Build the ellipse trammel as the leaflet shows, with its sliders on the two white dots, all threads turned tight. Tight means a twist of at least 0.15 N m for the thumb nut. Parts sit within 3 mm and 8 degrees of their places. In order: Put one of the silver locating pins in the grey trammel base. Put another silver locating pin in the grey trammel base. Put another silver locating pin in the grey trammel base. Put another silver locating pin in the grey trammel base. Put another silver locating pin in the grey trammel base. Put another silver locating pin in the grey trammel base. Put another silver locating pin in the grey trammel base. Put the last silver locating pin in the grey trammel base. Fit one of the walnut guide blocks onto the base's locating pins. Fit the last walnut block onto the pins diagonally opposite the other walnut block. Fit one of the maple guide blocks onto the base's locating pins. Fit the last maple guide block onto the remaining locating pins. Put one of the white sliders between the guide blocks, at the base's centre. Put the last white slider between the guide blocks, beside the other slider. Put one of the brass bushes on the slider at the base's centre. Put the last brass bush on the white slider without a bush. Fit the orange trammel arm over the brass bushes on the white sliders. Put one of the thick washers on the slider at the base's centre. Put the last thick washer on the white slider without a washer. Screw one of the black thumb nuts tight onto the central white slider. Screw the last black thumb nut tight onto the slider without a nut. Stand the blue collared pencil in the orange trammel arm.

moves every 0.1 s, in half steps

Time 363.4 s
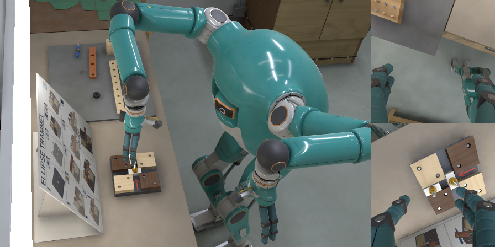C547 R488811516498600491484491402095t500443651i512555651m488555651e474743595 L569773435501600500454500589126t500575645i512426647m488426647e639724460

Rt500477495i500526495m500528495
Rt500487496
Rt500493498i500505498
hold
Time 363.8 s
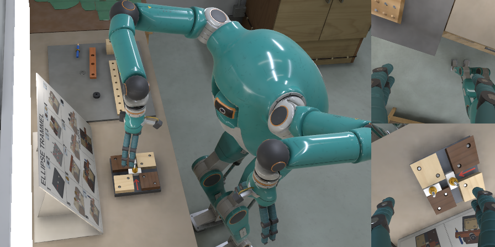C547 R488811516498600491484491402126t500424646i512573647m488574647e474743595 L569773435501600500454500589126t500575645i512426647m488426647e639724460

R499490502500498500500t500508500i500492500m500492500e503488503
R498474506500492500500t500513500i500489500m500488500
R492466522500484500500i500489500m500489500
R482468545502476501500t500509499i500490499m500490499
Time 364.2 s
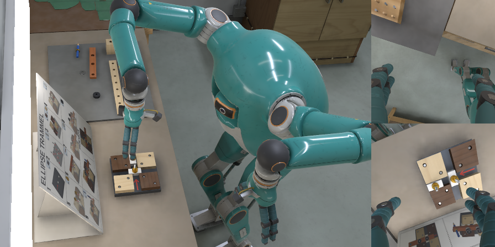C547 R487805520499600491493491401108t500437646i512562647m488562647e474740597 L569773435501600500454500589126t500575645i512426647m488426647e639724460

R472478566503468500500t500507499i500490499m500489499
R466492579503464500500t500506500i500489500m500489500
R464502585503462500500t500506500i500488500m500488500e487504586
R464506588503462500500t500507500i500488496m500487495e492502586
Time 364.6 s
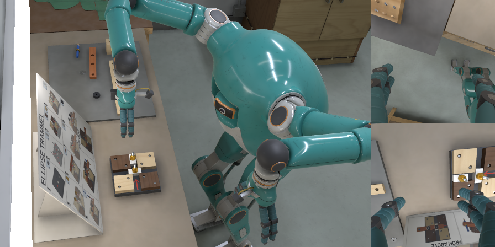C547 R479804537501600492521492402086t500445646i512548647m488548646e471740614 L569773435501600500454500589126t500575645i512426647m488426647e639724460

R465508586503464500500t500508500i500488493m500488492
R465508586503462500500t500508500i500487485m500487485
R464510585503462500500t500509497i500488487m500489488
R464510585503462500500t500509494i500489492m500489493
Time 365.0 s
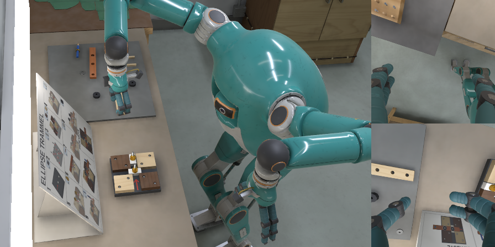C547 R472806557503600494547494412058t500455644i512531632m488531632e471743633 L569773435500600500454500589126t500575645i512426647m488426647e639724460

R465508586502462501500t500509490i500497497m500497497e516506577
R467508585502462501500t500513486i500496499m500495499e521500574
R465508584503462503500t500511490i500497500
R464508585504462501500t500509494i500497500
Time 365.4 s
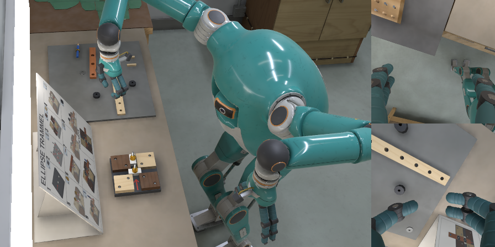C547 R464807576503600497571496430039t500470630i512526631m488526630e475745650 L569773435501600500454500589126t500575645i512426647m488426647e639724460

R464508585503462500500t500505499i500499500m500500501
R465508586502462501500t500495504i500498499m500498500
R465508586500462503500t500494502i500499500m500499500
R467508585502462501500t500503499
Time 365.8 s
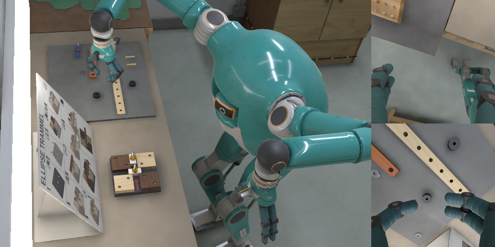C547 R457809595503600498588497453040t500467632i512525630m488524631e483747664 L569773435500600500454500589126t500575645i512426647m488426647e639724460

R465508584502462501500t500506497m500501500
R464508585502462501500
R464508585502462504500
R465508586502462504500
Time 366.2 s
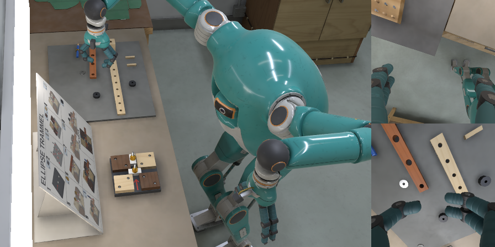C547 R449811614501600500598499480034t500474629i512525631m488525631e491747674 L569773435500600500454500589126t500575645i512426647m488426647e639724460

R467512585500462503500
R467520582502462501500
R470534569502464501500
R480548548500470503500
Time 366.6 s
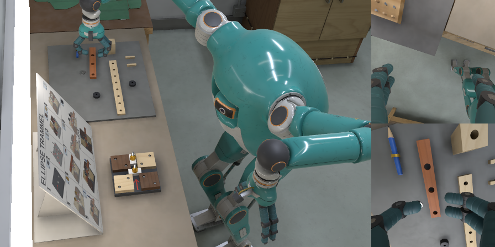C547 R442817631500600500600500507034t500474629i512525631m488525631e497747680 L569773435501600500454500589126t500575645i512426647m488426647e639724460

R489552528500480503500
R497544510500490500500
R500530500
hold
